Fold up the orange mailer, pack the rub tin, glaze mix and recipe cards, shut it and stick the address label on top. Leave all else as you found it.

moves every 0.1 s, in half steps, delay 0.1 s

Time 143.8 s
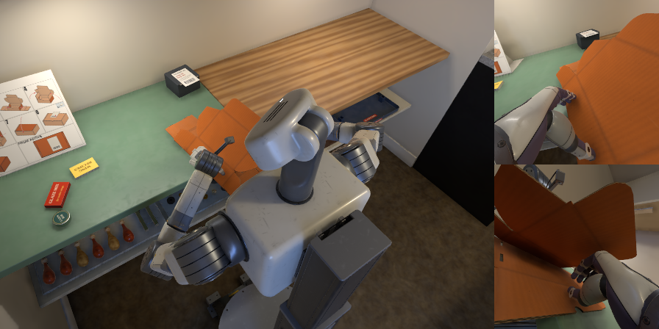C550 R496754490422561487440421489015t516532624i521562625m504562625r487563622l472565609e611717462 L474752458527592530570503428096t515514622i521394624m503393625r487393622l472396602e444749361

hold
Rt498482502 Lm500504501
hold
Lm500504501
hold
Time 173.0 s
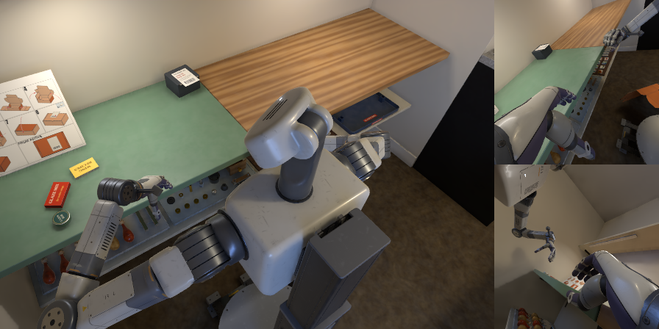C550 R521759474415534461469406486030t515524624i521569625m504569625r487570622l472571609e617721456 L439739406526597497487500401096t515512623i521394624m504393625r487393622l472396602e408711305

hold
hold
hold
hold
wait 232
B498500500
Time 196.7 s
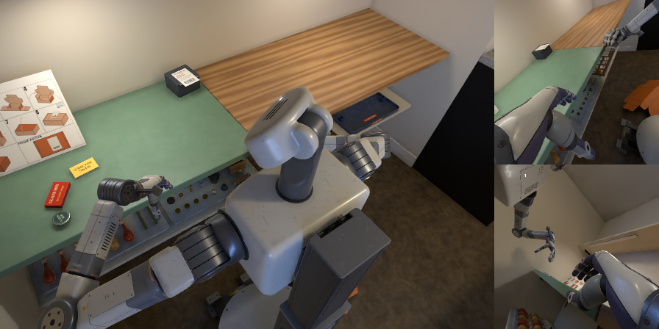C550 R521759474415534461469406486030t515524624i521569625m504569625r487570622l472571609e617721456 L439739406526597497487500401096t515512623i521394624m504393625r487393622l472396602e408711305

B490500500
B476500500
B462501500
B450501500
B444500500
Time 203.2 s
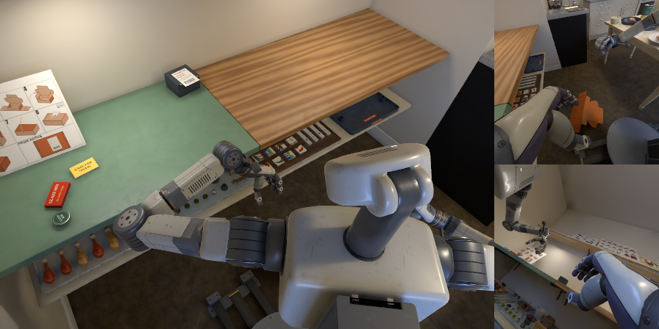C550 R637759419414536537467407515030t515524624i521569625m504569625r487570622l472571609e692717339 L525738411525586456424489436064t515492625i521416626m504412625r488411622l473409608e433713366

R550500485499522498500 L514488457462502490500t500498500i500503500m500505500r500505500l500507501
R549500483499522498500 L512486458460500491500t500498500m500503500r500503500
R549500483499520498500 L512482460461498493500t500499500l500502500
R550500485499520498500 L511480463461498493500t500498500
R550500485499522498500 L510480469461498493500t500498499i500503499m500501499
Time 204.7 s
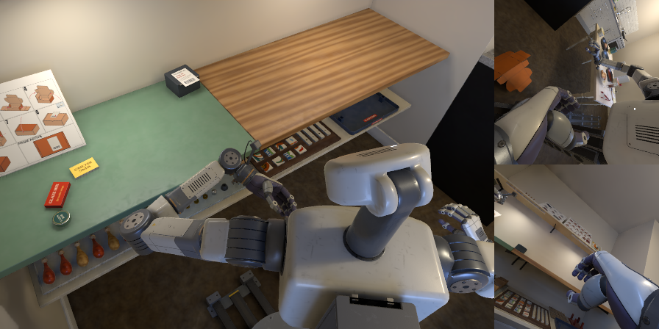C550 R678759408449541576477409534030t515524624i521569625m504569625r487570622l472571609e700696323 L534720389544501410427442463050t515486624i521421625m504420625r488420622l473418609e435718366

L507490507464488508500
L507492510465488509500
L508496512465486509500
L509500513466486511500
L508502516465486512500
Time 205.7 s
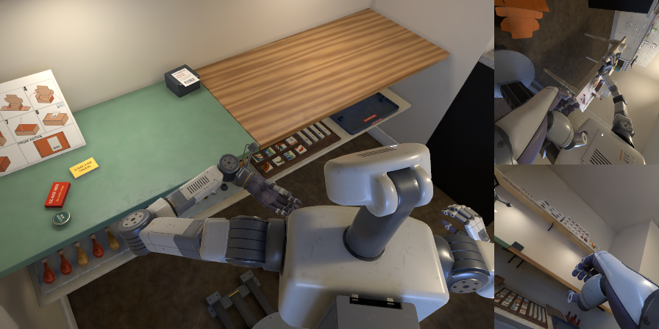C550 R679759408451541577478409534030t515524624i521569625m504569625r487570622l472571609e700696322 L540719397569462439448415495050t515486624i521421625m504420625r488420622l473418609e434717366

L506518523470484516500
L506522523471482517500
L504524524469482519500
L502526525471482517500
L501528526471480517500
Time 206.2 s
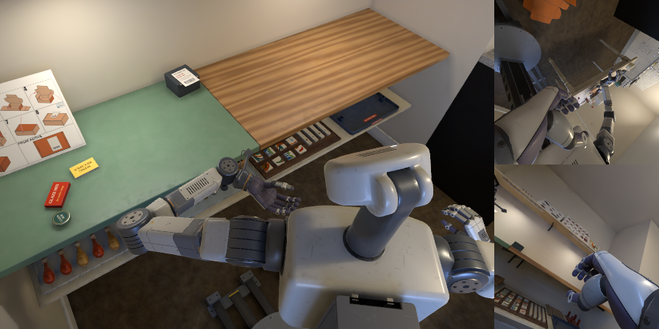C550 R679759408451541577478409534030t515524624i521569625m504569625r487570622l472571609e700696322 L542724404583459462461409513050t515486624i521421625m504420625r488420622l473418609e434715366

L501530526472480519500
L498534526472480519500
L496536527472478519500
L496536527474478518500
L495536528474478518500
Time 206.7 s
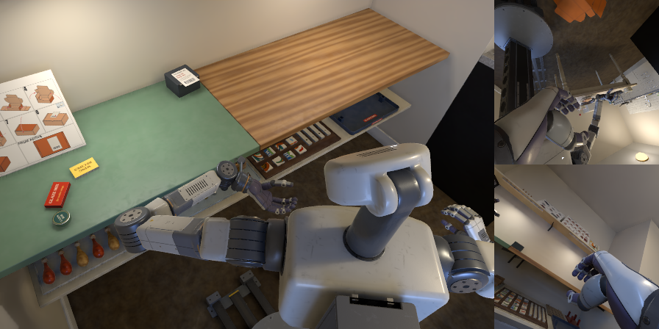C550 R679759408451541577478409534030t515524624i521569625m504569625r487570622l472571609e700696322 L542733412594468489473409531050t515486624i521421625m504420625r488420622l473418609e433713366

L492538527474476518500
L489538527476476519500
L488540528476474519500
L484540530475472517500
L483540528477472516500
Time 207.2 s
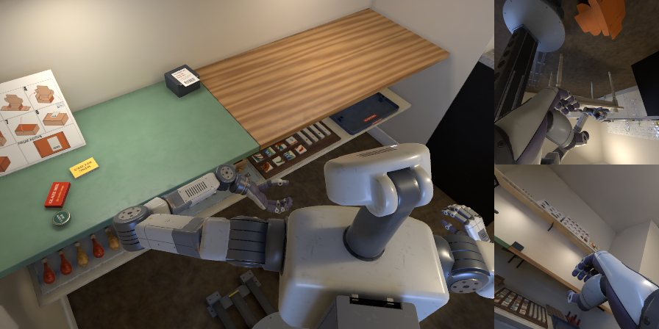C550 R679759408451541577478409534030t515524624i521569625m504569625r487570622l472571609e700696322 L539744421597484517478414546050t515486624i521421625m504420625r488420622l473418609e432711366

L483538528480474516500
L484534526481476515500
L490520517488484508500
hold
hold
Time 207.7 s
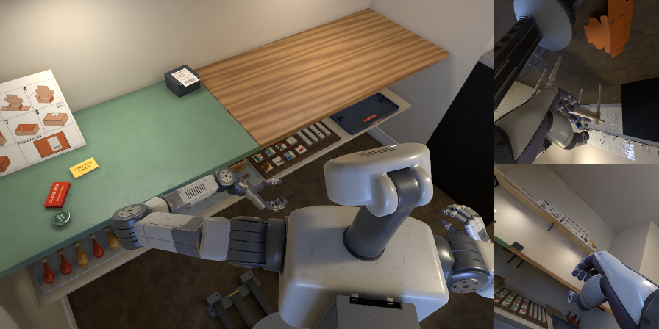C550 R679759408451541577478409534030t515524624i521569625m504569625r487570622l472571609e700696322 L536752428593499536477419555050t515486624i521421625m504420625r488420622l473418609e431709366

hold
hold
hold
L501500497
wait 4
R494502502497498499500
R487504506496494501500
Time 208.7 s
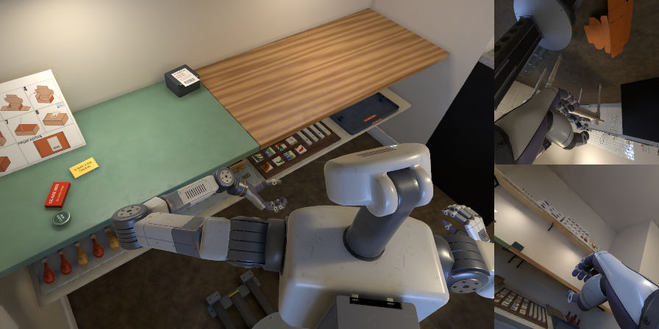C550 R679759408451541577478409534030t515524624i521569625m504569625r487570622l472571609e700696322 L536752427593499536478419555050t515486624i521421625m504420625r488420622l473418609e431709366

R480506509493490500500
R472510512487486499500
R467514515483482497500
R463516520482480495500
R463520523478480493500e496516505
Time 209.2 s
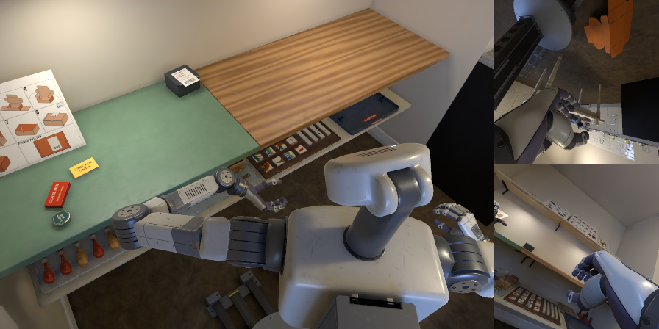C550 R673762410444548567473412540030t515524624i521569625m504569625r487570622l472571609e700697324 L536752427593499536478419555050t515486624i521421625m504420625r488420622l473418609e431709366

R465522526476482490500e495518503
R468522531475484485500e496516508
R475522539476488480500e496516512 L500500500
R487520548476494475500e496516512
R498514557479502473500e496514512
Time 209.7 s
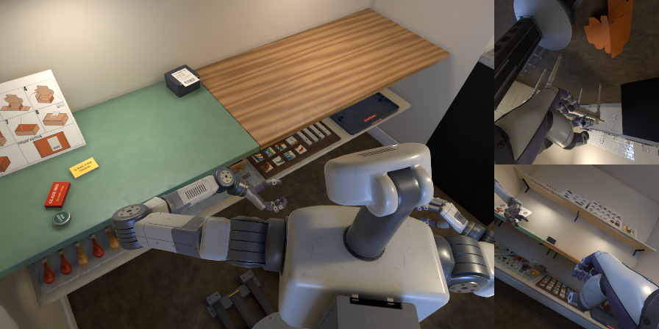C550 R664769417441567546457426552030t515524624i521569625m504569625r487570622l472571609e699702326 L536752427593499536477419555050t515486624i521421625m504420625r488420622l473418609e431709366

R510506568484510472500e495516513
R522498575487518470500e495516518
R531494578490526471500e496514515
R536496570490536475500e496510512
R534498561491542480500e497508509
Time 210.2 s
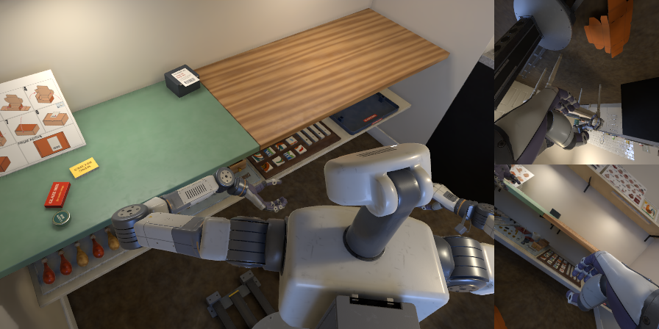C550 R668771435466585539448448568030t515524624i521569625m504569625r487570622l472571609e697706330 L536752427593499536478419555050t515486624i521421625m504420625r488420622l473418609e431709366

R534490557499546484500e497504507
R531472556510546490500e499504506
R526454555521544495500e499504506
R517438554529538500500
R507424549537530504500e498504504
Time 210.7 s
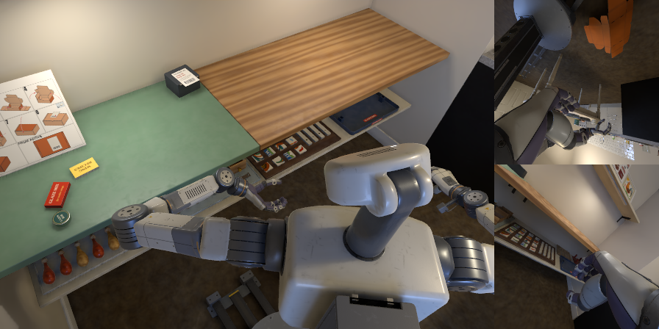C550 R678765452493586550473450582030t515524624i521569625m504569625r487570622l472571609e697708332 L536753427593499536477419555050t515486624i521421625m504420625r488420622l473418609e431710366

R501418540539522507500e498506504
R493416532540516509500e498506504
R487418523538510510500e498504504
R482426517534504511500e498504504
R482436510530500511500e498504504
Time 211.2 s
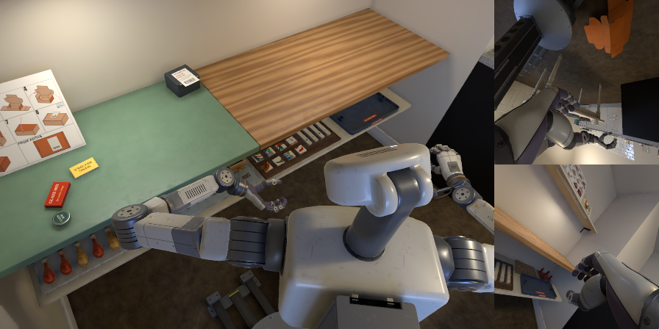C550 R678743463500564577492423564030t515524624i521569625m504569625r487570622l472571609e697708334 L536752427593499536478419555050t515486624i521421625m504420625r488420622l473418609e431709366

R485448506526500509500e498504501
R487464502518500505500
R491480501509498503500
R497492499
hold
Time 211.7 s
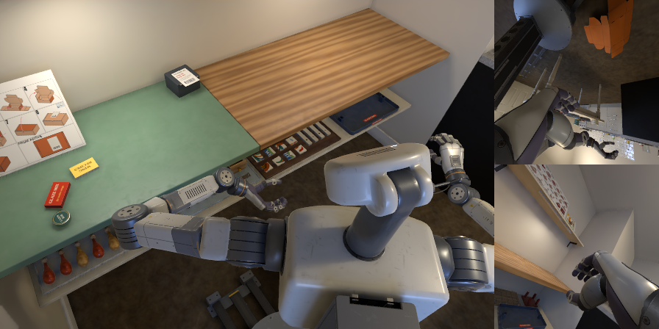C550 R674730465496547588498412547030t515524624i521569625m504569625r487570622l472571609e696709334 L536752427593499536477419555050t515486624i521421625m504420625r488420622l473418609e431709366

hold
hold
Re496510498
R498500501e488528493
Re479546487
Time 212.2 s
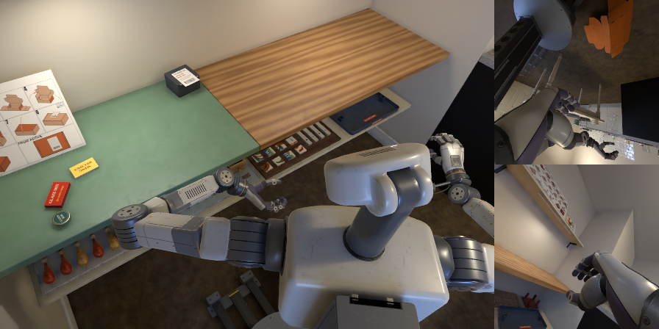C550 R674730465496547588498412547030t515524624i521569625m504569625r487570622l472571609e696709334 L536752427593499536477419555050t515486624i521421625m504420625r488420622l473418609e431709366

Re474556486
Re469560487
Re464560490
Re463556492
Re465548495
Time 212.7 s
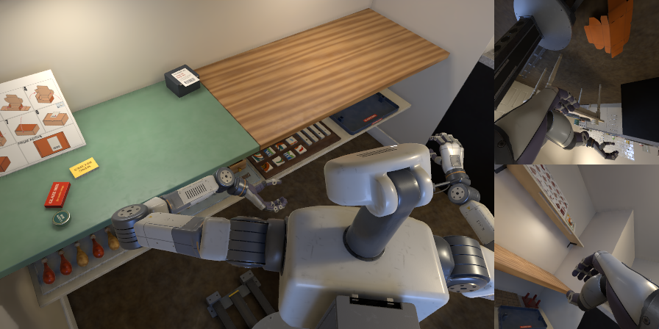C550 R674729465496547588498412547030t515524624i521569625m504569625r487570622l472571609e689723331 L536752427593499536478419555050t515486624i521421625m504420625r488420622l473418609e431709366

Re472538498
R503500501e480526499
Re490512500
R500500500
hold
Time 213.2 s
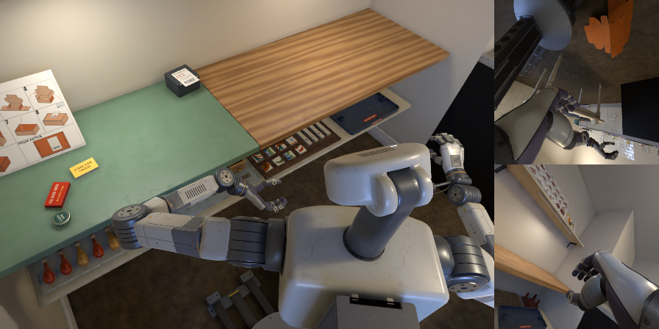C550 R674730465496547588498412547030t515524624i521569625m504569625r487570622l472571609e683732330 L536752427593499536478419555050t515486624i521421625m504420625r488420622l473418609e431709366

hold
R525490515503508498500e493508514
R549480532504516495500e481522532
R558476538504518495500e469532543
R554480536502516496500e458538545
R551484533502516496500e456534549
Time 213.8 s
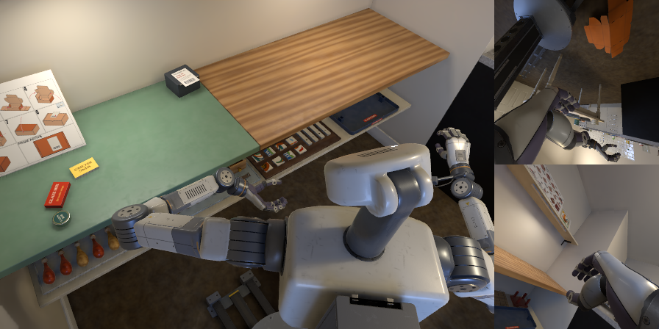C550 R683726470505545589500411545030t515524624i521569625m504569625r487570622l472571609e679736335 L536752427593499536478419555050t515486624i521421625m504420625r488420622l473418609e431709366

R550486531501516497500e457530551
R547490531500516500500e457526554
R539494532497514502500e458520555
R508496533493502507500e466510550
R476496533489490512500e480500542
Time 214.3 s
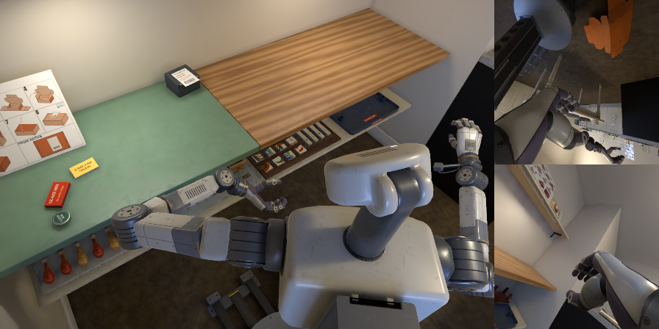C550 R695723479517545587505411545030t515524624i521569625m504569625r487570622l472571609e669742349 L536752427593499536478419555050t515486624i521421625m504420625r488420622l473418609e431709366

R450498534487482516500e489496537
R435504532484476518500
R415508531482470520500
R404506529484466518500
R394488522491458511500
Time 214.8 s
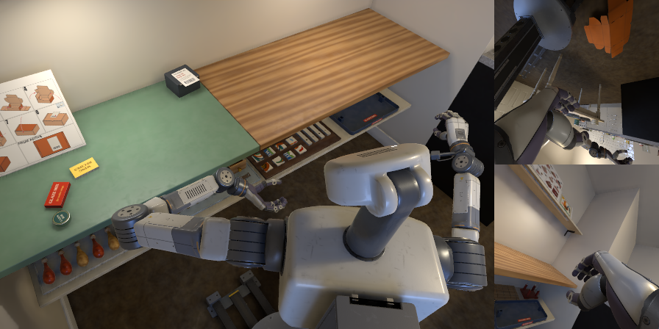C550 R681724487494558582508419558030t515524624i521569625m504569625r487570622l472571609e665741359 L536752427593499536478419555050t515486624i521421625m504420625r488420622l473418609e431709366

R400468513501456504500
R437470504504470502500
R477488501
hold
hold
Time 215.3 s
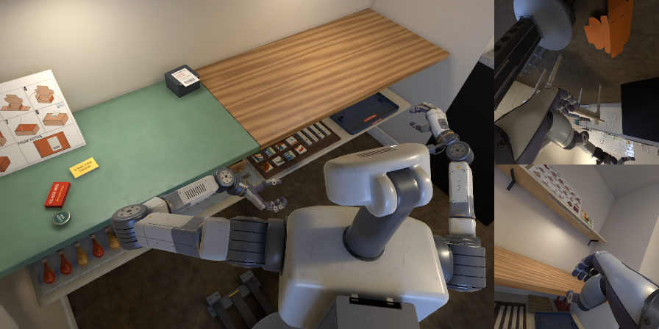C550 R660719490469559575496421561030t515524624i521569625m504569625r487570622l472571609e666738365 L536752427593499536477419555050t515486624i521421625m504420625r488420622l473418609e431709366

hold
R500502500 L500504500
R500508500e502508499 L500510500e499504503
R502518499e503516498 L500516500e499512503
R502524499e502524499 L500522500e498522501
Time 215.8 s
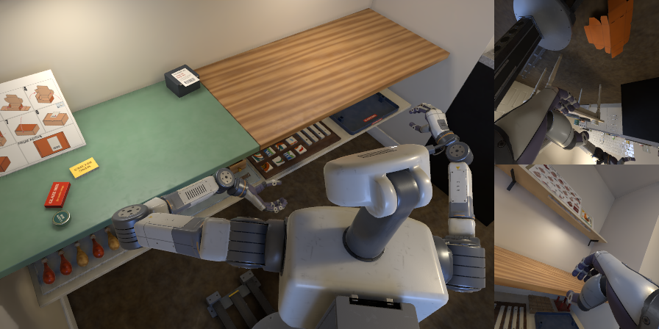C550 R660721490469559575496421561030t515524624i521569625m504569625r487570622l472571609e666738365 L536754427593499536477419555050t515486624i521421625m504420625r488420622l473418609e431710366

R500528500e500528500 L500528500e500530500
R498534501e500536500 L500536500e500536500
R500542500e500540500 L500542500e501542502
R500548500e499544498 L500546500e501544502
R500552500e497546499 L500550500e503546501
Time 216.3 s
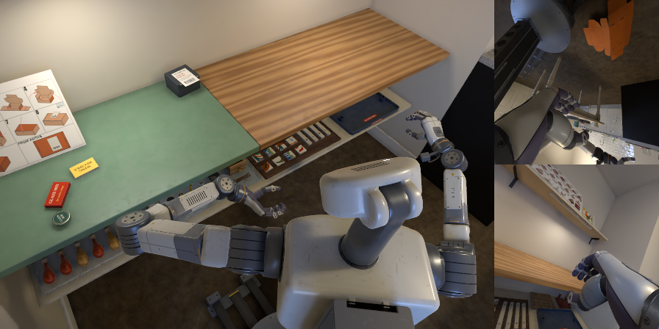C550 R661730490469559575496421561030t515524624i521569625m504569625r487570622l472571609e666747364 L536763427593499536478419555050t515486624i521421625m504420625r488420622l473418609e431718366

R500548500e497544499 L500548500e501546502
R500546500e500544500 L498546501e501544502
R500544500e500542500 L498544501e501544502
R500544500e500542500 L500544500e500544500
R500538500e501540502 L500538500e500542500
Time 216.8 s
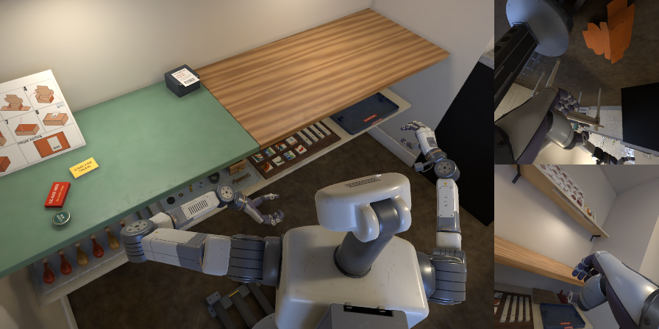C550 R660743490469559575496421561030t515524624i521569625m504569625r487570622l472571609e665759364 L536776427593499536477419555050t515486624i521421625m504420625r488420622l473418609e431730366

R500538500e501542502 L500540500e500542500
R500542500e500542500 L500542500e501542502
R500542500e500542500 L500542500e501542502
R500544500e500542500 L500542500e501542502
R500544500e500544500 L500544500e501544502
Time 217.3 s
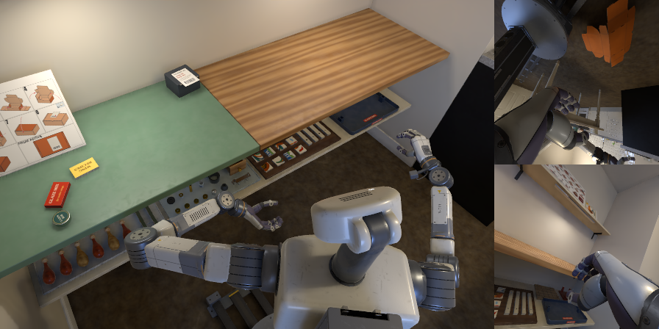C550 R660754490469559575496421561030t515524624i521569625m504569625r487570622l472571609e665770364 L536787427593499536478419555050t515486624i521421625m504420625r488420622l473418609e431741366

R500544500e500544500 L500544500e500544500
R500544500e500544500 L500544500e500544500
R500542500e500542500 L500542500e500542500
R500542500e500542500 L500542500e500542500
R500540500e500542500 L500540500e500542500
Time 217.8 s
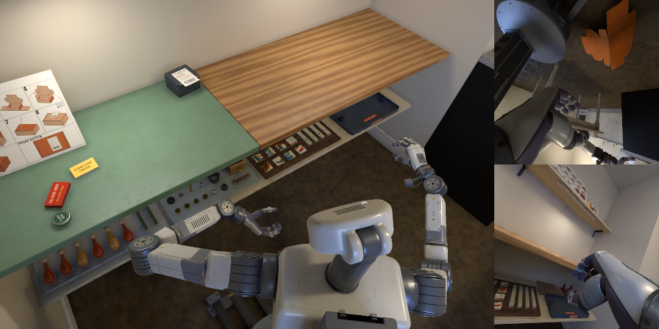C550 R660766490469559575496421561030t515524624i521569625m504569625r487570622l472571609e665782364 L536799427593499536477419555050t515486624i521421625m504420625r488420622l473418609e431753366

R500544500e500542500 L500544500e501544502
R500542500e500542500 L500542500e501542502
R500542500e500542500 L500542500e500542500
R500540500e501542502 L500540500e500542500
R500542500e500542500 L500542500e500542500
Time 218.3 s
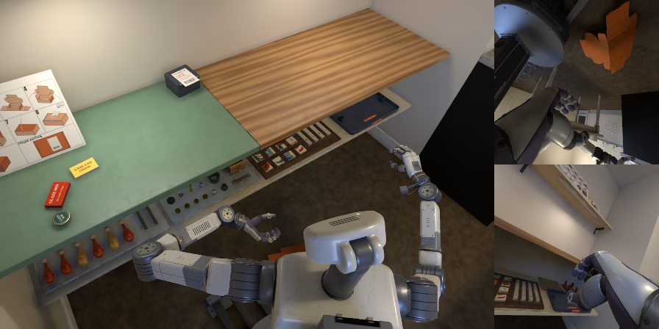C550 R660777490469559575496421561030t515524624i521569625m504569625r487570622l472571609e665793364 L536810427593499536477419555050t515486624i521421625m504420625r488420622l473418609e431764366

R500542500e500542500 L500542500e500542500
R500540500e500540500 L500540500e500542500
R500542500e500542500 L500542500e500542500
R500544500e500542500 L500544500e501542502
R500542500e500542500 L500542500e501542502
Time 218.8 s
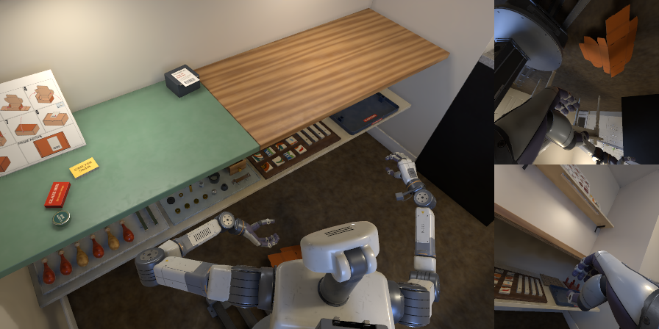C550 R660788490469559575496421561030t515524624i521569625m504569625r487570622l472571609e665804364 L536821427593499536478419555050t515486624i521421625m504420625r488420622l473418609e431776366

R500540500e500542500 L500540500e500542500
R500540500e501542502 L500540500e500542500
R500544500e500542500 L500544500e500542500
R500542500e500540500 L500542500e500542500
R500542500e500542500 L500542500e500542500
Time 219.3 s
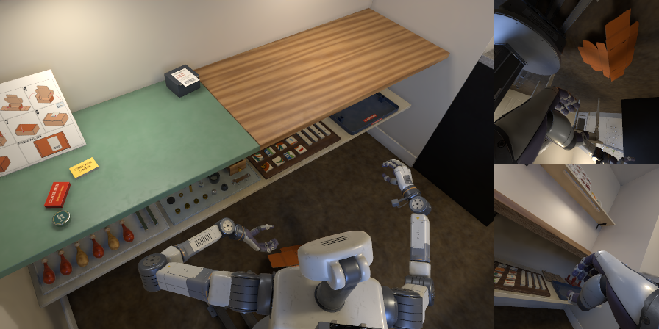C550 R660799490469559575496421561030t515524624i521569625m504569625r487570622l472571609e665815364 L536832427593499536478419555050t515486624i521421625m504420625r488420622l473418609e431787366

R500540500e501542502 L500540500e500542500
R500542500e500542500 L500542500e500542500
R500540500e500540500 L500540500e500540500
R500540500e500540500 L500540500e500540500
R500540500e500540500 L500540500e500540500
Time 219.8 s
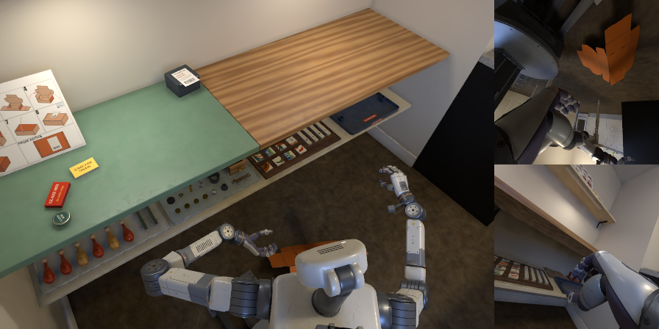C550 R660810490469559575496421561030t515524624i521569625m504569625r487570622l472571609e665826364 L536843427593499536478419555050t515486624i521421625m504420625r488420622l473418609e431798366

R500536500e501538502 L500536500e498538501
R500530500e504538502 L500530500e498536501
R500524500e504532502 L500524500e498530501
R500516500e501520502 L500516500e500518500
R500510500e500508500 L500510500e500510500
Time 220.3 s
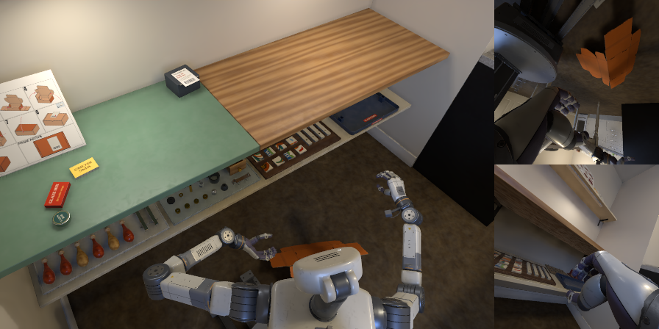C550 R660818491469559575496421561030t515524624i521569625m504569625r487570622l472571609e666836365 L536851427593499536477419555050t515486624i521421625m504420625r488420622l473418609e431808366

hold
hold
hold
R500502500 L499504498
R500508500e498508501 L500508500e500508500
R500518500e498518501 L500516500e501516502
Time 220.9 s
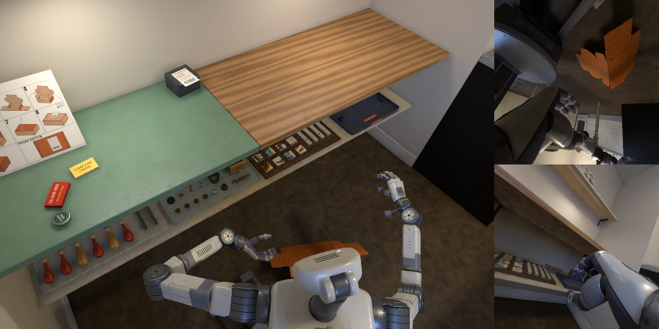C550 R661819491469559575496421561030t515524624i521569625m504569625r487570622l472571609e666837365 L536852427593499536478419555050t515486624i521421625m504420625r488420622l473418609e431809366

R500528500e500528500 L500526500e501528502
R500536500e500536500 L500536500e500536500
R500544500e500542500 L500546500e501544502
R500552500e497546499 L500554500e503548501
R500550500e497544499 L500550500e503546501
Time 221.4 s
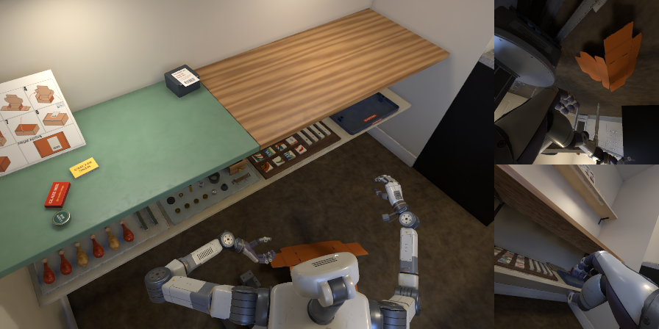C550 R660827490469559575496421561030t515524624i521569625m504569625r487570622l472571609e666845364 L536861427593499536478419555050t515486624i521421625m504420625r488420622l473418609e431817366

R500546500e499542498 L500544500e501544502
R500542500e500542500 L500540500e500542500
R500542500e500542500 L500542500e500542500
R500542500e500542500 L500544500e501542502
R502542499e500542500 L500542500e501542502
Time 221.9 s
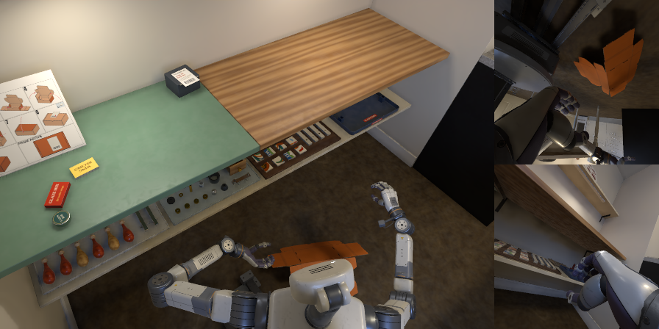C550 R660840491469559575496421561030t515524624i521569625m504569625r487570622l472571609e665857364 L536873427593499536478419555050t515486624i521421625m504420625r488420622l473418609e431828366

R502542499e500542500 L500540500e500542500
R500544500e500542500 L500544500e500544500
R498542501e500542500 L500542500e500542500
R500542500e500542500 L500542500e501542502
R500538500e501540502 L500540500e500540500
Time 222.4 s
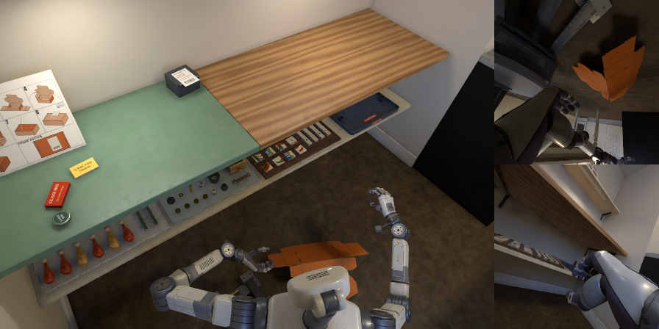C550 R660851490469559575496421561030t515524624i521569625m504569625r487570622l472571609e665868364 L536884427593499536478419555050t515486624i521421625m504420625r488420622l473418609e431840366

R500540500e500540500 L500542500e500542500
R500542500e500540500 L500542500e500542500
R500542500e500542500 L500540500e500540500
R500540500e501542502 L500538500e498540501
R500542500e501544502 L500542500e500542500
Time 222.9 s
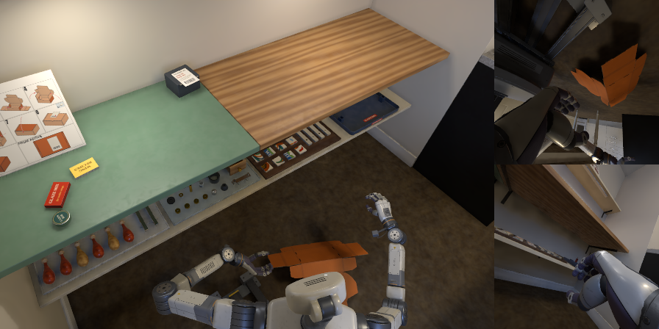C550 R661862490469559575496421561030t515524624i521569625m504569625r487570622l472571609e665879364 L536895427593499536477419555050t515486624i521421625m504420625r488420622l473418609e431851366

R500544500e500544500 L500546500e500546500
R500544500e500542500 L500544500e500544500
R500540500e500542500 L500540500e500542500
R500532500e503538501 L500532500e498536501
R500522500e504530502 L500522500e498528501
